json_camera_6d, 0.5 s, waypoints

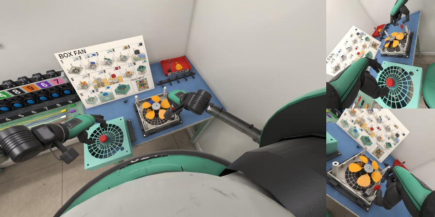R 47 -5 602, -3 47 88, -47 -79 40, 13, tips 17 26 106, 17 65 108, 6 44 65, -10 42 57, -22 41 51. L -256 97 490, 1 50 86, -39 80 -46, 53, tips 15 -13 124, 24 -81 125, 6 -81 125, -10 -40 66, -21 -39 60. Base. Head -15 59. Camera 1434, 0 -51 -86
{"right": {"position": [0.047, -0.005, 0.602], "rotation": [-0.884, 0.401, -0.239, -0.466, -0.789, 0.400], "gripper": 0.013, "thumb": [0.017, 0.026, 0.106], "index": [0.017, 0.065, 0.108], "middle": [0.006, 0.044, 0.065], "ring": [-0.010, 0.042, 0.057], "little": [-0.022, 0.041, 0.051]}, "left": {"position": [-0.256, 0.097, 0.490], "rotation": [0.920, 0.333, -0.206, -0.391, 0.797, -0.460], "gripper": 0.053, "thumb": [0.015, -0.013, 0.124], "index": [0.024, -0.081, 0.125], "middle": [0.006, -0.081, 0.125], "ring": [-0.010, -0.040, 0.066], "little": [-0.021, -0.039, 0.060]}, "base": [0.000, 0.000, 0.000], "head": [-0.261, 1.025]}

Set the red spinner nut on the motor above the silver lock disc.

{"right": {"position": [0.058, -0.047, 0.589], "rotation": [-0.968, 0.211, -0.137, -0.251, -0.854, 0.456], "gripper": 0.021, "thumb": [0.016, 0.022, 0.106], "index": [0.016, 0.072, 0.107], "middle": [0.006, 0.043, 0.074], "ring": [-0.010, 0.040, 0.065], "little": [-0.021, 0.040, 0.059]}, "left": {"position": [-0.256, 0.111, 0.513], "rotation": [0.920, 0.333, -0.206, -0.391, 0.797, -0.460], "gripper": 0.048, "thumb": [0.015, -0.015, 0.124], "index": [0.023, -0.079, 0.125], "middle": [0.006, -0.079, 0.125], "ring": [-0.010, -0.040, 0.066], "little": [-0.021, -0.039, 0.059]}, "base": [0.000, 0.000, 0.000], "head": [-0.261, 1.024]}
